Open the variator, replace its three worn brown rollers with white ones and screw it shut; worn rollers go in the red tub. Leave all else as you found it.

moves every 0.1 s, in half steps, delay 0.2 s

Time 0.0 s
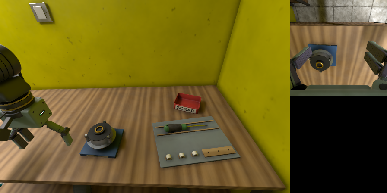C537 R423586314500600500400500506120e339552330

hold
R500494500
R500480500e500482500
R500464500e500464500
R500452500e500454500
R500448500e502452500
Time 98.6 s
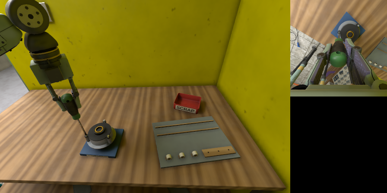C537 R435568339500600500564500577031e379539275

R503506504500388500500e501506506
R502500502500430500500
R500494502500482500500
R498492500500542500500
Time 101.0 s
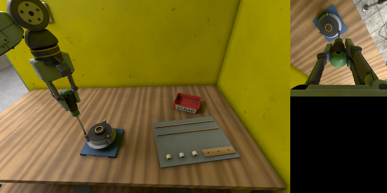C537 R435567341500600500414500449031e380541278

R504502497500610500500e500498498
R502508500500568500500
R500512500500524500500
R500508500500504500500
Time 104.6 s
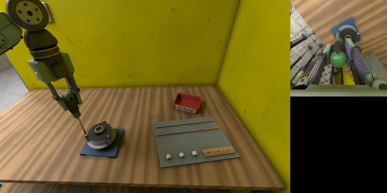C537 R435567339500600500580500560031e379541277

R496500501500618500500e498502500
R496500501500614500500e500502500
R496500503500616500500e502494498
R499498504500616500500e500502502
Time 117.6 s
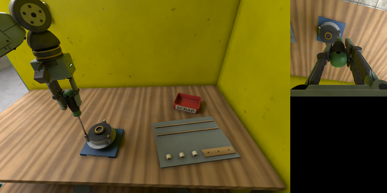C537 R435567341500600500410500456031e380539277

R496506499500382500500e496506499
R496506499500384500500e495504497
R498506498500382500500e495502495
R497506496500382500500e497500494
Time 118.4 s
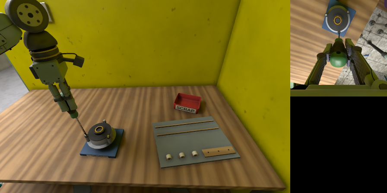C537 R434567340500600500557500418031e379540276

R502506498500380500500e498504500
R502506498500382500500e498502498
R502506498500384500500e498504498
R504506499500380500500e498504500
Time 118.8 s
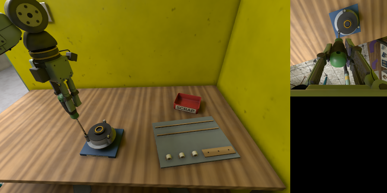C537 R434567339500600500600500490031e379540275

R504506499500382500500e500500500
R504506501500380500500e500502502
R504506501500380500500e500502502
R503506504500380500500e500502502
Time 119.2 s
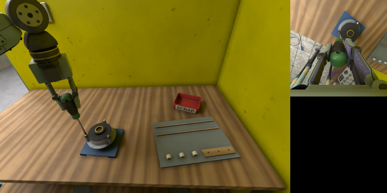C537 R435567339500600500572500570031e379540276

R503506504500392500500e500502502
R500500502500430500500
R500494502500480500500
R498492500500542500500
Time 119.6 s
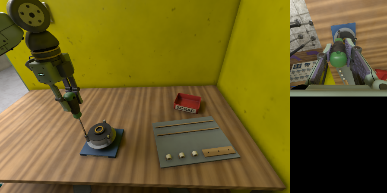C537 R436567339500600500510500599031e380539276

R498494498500590500500e499508506
R497498496500612500500e496508503
R495498497500616500500e498500498
R496500499500616500500e499498496
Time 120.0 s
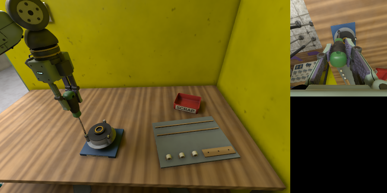C537 R435566339500600500548500588031e380541277

R496500501500616500500e500502500
R496498503500614500500e500500500
R496498503500616500500e500500500
R496500503500616500500e500500500
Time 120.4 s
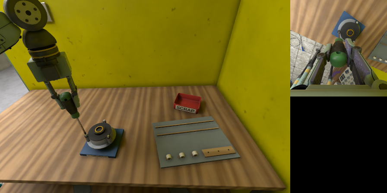C537 R434566339500600500600500510031e379541277

R498500502500618500500e502494498
R499500504500616502500e500500502
R499500504500618500500e503500506
R501500504500616500500e501502504
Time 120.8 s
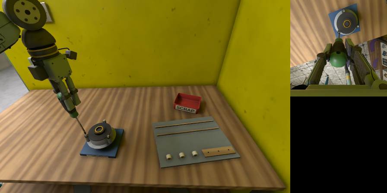C537 R434566339500600500572500430031e380541277

R501500504500616500500e501504504
R502500502500614500500e502496500
R503500504500614500500e502498502
R502498502500616500500e503500504
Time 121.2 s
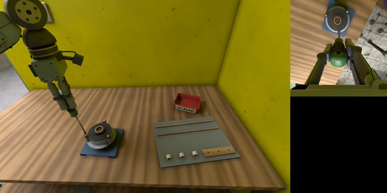C537 R434566340500600500493500400031e380541277

R502500502500616500500e502498502
R504500501500618500500e503504506
R504500501500616500500e503500504
R504502499500614500500e500500502
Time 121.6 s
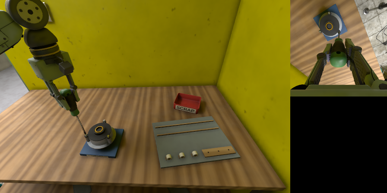C537 R435566341500600500426500433031e380541278

R504502497500606502500e499510506
R502508498500566500500
R502512500500524500500
hold
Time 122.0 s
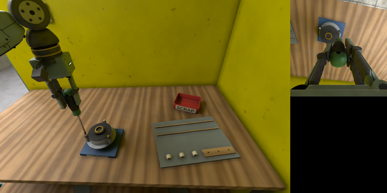C537 R435567341500600500400500508031e380543280

hold
hold
R498506502500450500500
R496506503500402500500
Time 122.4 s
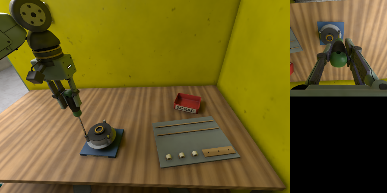C537 R436567340500600500401500511031e380544280

R496506501500384500500e500478482
R496506501500384500500e497496492
R496506501500384500500e496506499
R496506499500380498500e495506497
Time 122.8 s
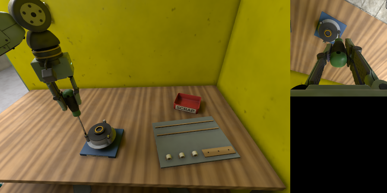C537 R435567341500600500421500438031e380539277

R496506499500380500500e495502495
R498506498500382500500e495502495
R497506496500380500500e495504497
R497506496500382500500e495506497
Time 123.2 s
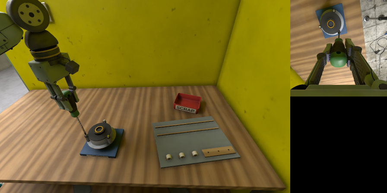C537 R434567340500600500486500401031e380539276

R499506496500384500500e495504497
R501506496500380500500e497502496
R502506498500382500500e498502498
R502506498500380498500e498502498
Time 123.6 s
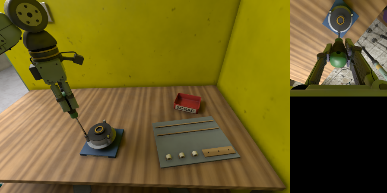C537 R434567339500600501574501432031e379540276

R502506498500382498500e498502498
R504506497500382500500e498504500
R504506499500380500500e500502502
R504506499500380500500e500500500
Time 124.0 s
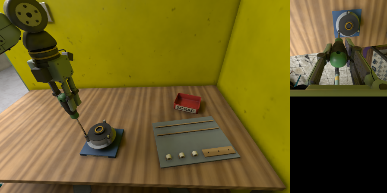C537 R434567339500600500600500501031e379540275

R504506501500384500500e500502502
R504506501500380500500e500502502
R503506504500380498500e500502502
R503506504500388498500e500498500
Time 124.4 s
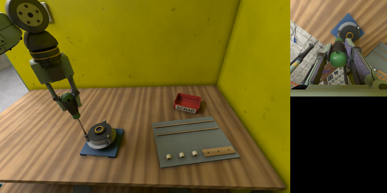C537 R435567339500600500564500577031e380539276

R502500502500430500500e502498502
R502494502500482500500
R498492500500542500500
R496492499500590500500e497512506
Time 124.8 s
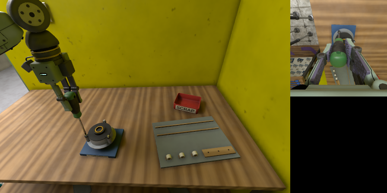C537 R436567339500600500506500600031e380539276

R495498497500610500500e496506501
R497500496500614500500e497498496
R496500499500616500500e499492492
R496500501500616500500e500502500
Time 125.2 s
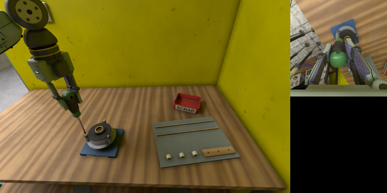C537 R435566339500600500574500568031e379541277

R496498503500616500500e500502500
R496500503500616500500e502496498
R496500503500618502500e500502502
R498500502500618500500e500500502
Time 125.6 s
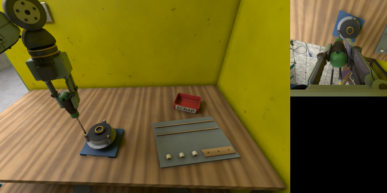C537 R434566339500600500599500489031e379541276

R501500504500614500500e502496500
R499500504500614500500e500500502
R501500504500616500500e502498502
R501498504500614500500e501506506
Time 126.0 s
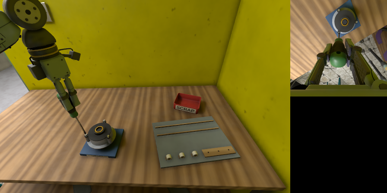C537 R434566340500600500554500416031e380541277

R500498502500614500500e503502504
R503500504500616500500e502494500
R503500504500618502500e503500504
R504500501500618500500e502498502
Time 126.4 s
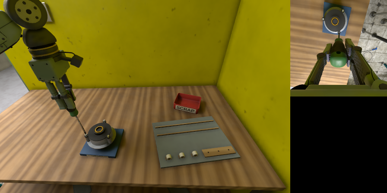C537 R434566340500600500473500404031e380541277

R504500501500614500500e501504504
R504498499500618500500e500500502
R504502499500616500500e501504504
R504504499500606500500e500504502
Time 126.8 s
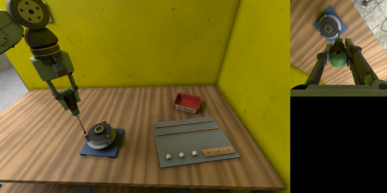C537 R435566341500600500408500460031e380541278

R502508500500570500500e499496496
R500510498e499488490
R500508498e499492492
R500506500500500500500
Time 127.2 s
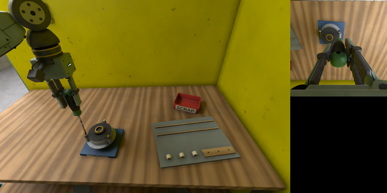C537 R435567341500600500401500510031e380540278

hold
hold
R498506500500450500500e499496494
R498506502500402500500e497500496
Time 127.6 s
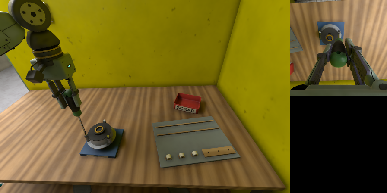C537 R435567341500600500401500510031e380540277

R496506501500386500500e498504500
R496506501500382500500e498504498
R496506499500382498500e495502495
R496506499500380498500e495500495
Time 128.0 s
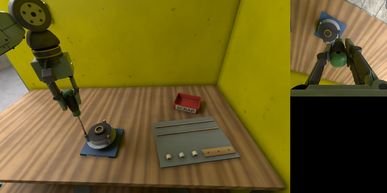C537 R435567341500600500422500438031e380539277

R496506499500380498500e496506499
R498506498500382500500e496508501
R500506498500380500500e498504498
R499506496500380500500e496504499
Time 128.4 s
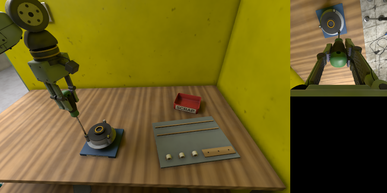C537 R434567340500600500497500400031e380540276

R499506496500378498500e496506499
R499506496500378498500e495504497
R501506496500380500500e498504498
R504506497500384500500e498504500
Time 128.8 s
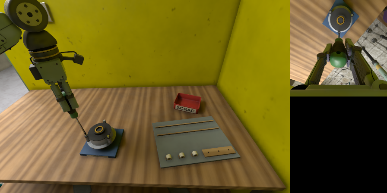C537 R434567339500600500568500427031e379540275

R504506497500380500500e498502500
R504506499500380498500e498502498
R504506499500380498500e498504500
R504506499500382498500e500504502
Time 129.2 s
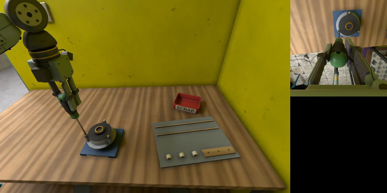C537 R435567339500600500600500504031e379539275

R504506501500382500500e500502502
R504506501500380500500e501502504
R505506503500380498500e501502504
R503506504500382498500e501506504
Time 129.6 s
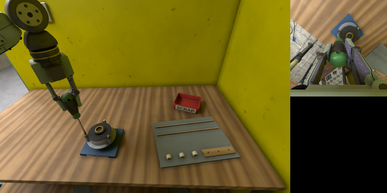C537 R435567339500600500552500586031e380539276

R503506504500382498500e501504504
R503506504500390500500e500502502
R501500504500430500500
R500494502500474498500
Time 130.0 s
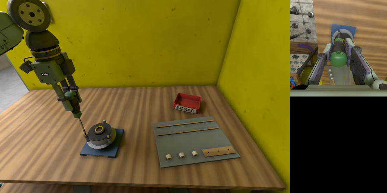C537 R436567339500600500470500595031e380539276

R500492500500494498500
R500494500500498500500
R500498500
hold
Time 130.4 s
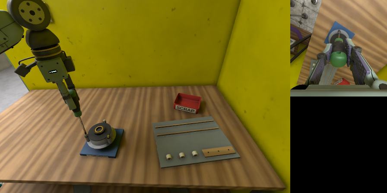C537 R436566340500600500459500591031e381538276

R500496500e499506504
R506482501e504508514
R516470502500502498500e513500518
R547474508501504494500e523488523
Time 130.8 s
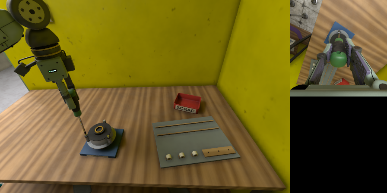C537 R436565340500600500459500591031e381539278

R581486515503508490500e534480530
R612492521502510486500
R630494522503510481500
R637500524503512479500
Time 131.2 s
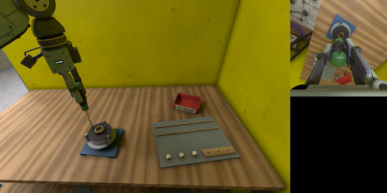C537 R452560342507600501464502593031e388536285

R635506524505512479500
R635512524505510481500e559514559
R637516524505510481500e563520560
R637522526505512479500
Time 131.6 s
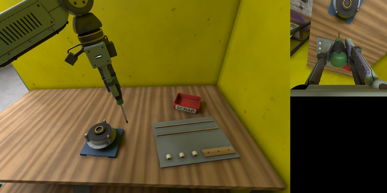C537 R481561347521598502472504596031e401537297

R633526524507512479500
R635532524507510481500
R631536524507510481500
R629542525507510481500
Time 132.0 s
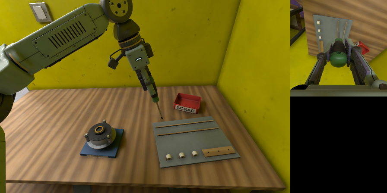C537 R507566352533594503480504598031e416541309

R624546523507510481500e568544539
R612552521508508483500
R589554516506506487500
R556552510505504491500
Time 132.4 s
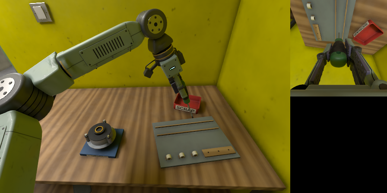C537 R537577357546589504489501599031e431549317

R523544505
R504524501
R498508502500500498500
R498502500
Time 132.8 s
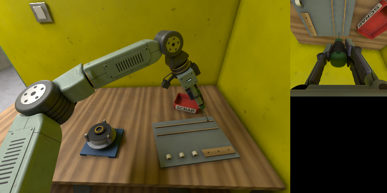C537 R545586358549587505490500600031e435554319

hold
R500502500500500500509
R500510502
R502520502
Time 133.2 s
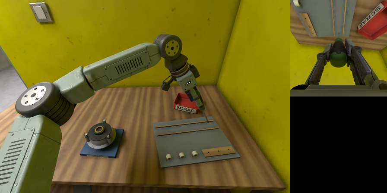C537 R545586358550587505491500600031e434555319

R502522500
R500516500
R492512499499500504500
R482512498499500508500
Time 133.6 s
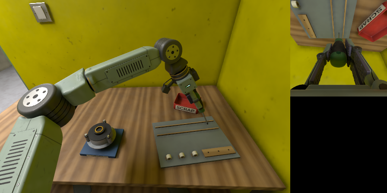C537 R545590359550587505491500600032e434557319

R477518497500500512500
R475520497498500514500
R475520497498500514500
R475522497498500514500
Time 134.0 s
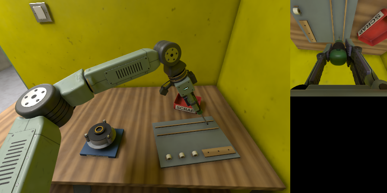C537 R541593358544590504491500600032e433555319

R475526497498500516500
R477526497498500516500
R477528497498500516500
R477530497498500516500
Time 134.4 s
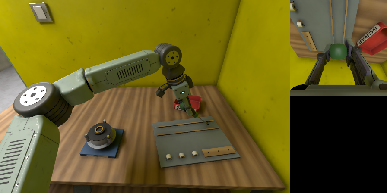C537 R536598358534594503491500600032e434554319

R482530498500500516500
R482532498500500516500
R484534498498500516500
R486534500498500514500
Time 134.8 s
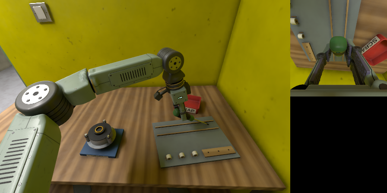C537 R531606357521598502490500600032e436554319

R488534500498500514500
R490532499498500514500
R492532499498500514500
R494530499500500514500
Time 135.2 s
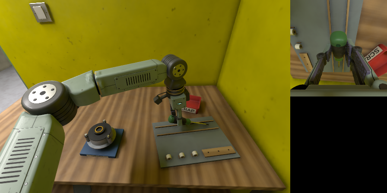C537 R528612357512599501490500600032e439554320

R496528499500500512500
R498524498499500510500
R498516500499500508500
hold
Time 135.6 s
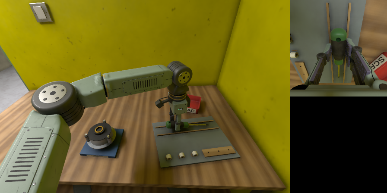C537 R527619357502600500490500600032e443556320

hold
hold
R500500500500500498522
hold
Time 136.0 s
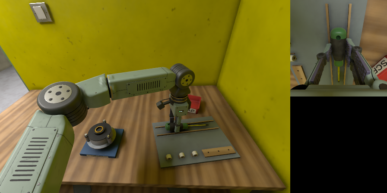C537 R527620357499600500490500600032e445556320

hold
hold
hold
hold
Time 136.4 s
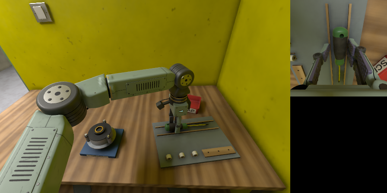C537 R527620357500600500490500600052e444556320

hold
hold
R500478500500500500462e502496500
R496454499e497486496
R479440493500504500500
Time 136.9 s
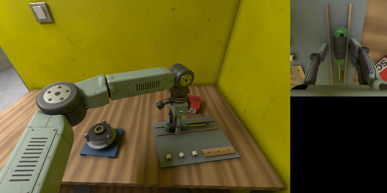C537 R527617357500600500490500600051e444556320

R456438486500508500500
R422442476500512500500
R397448470500516500500
R382456464500520502500
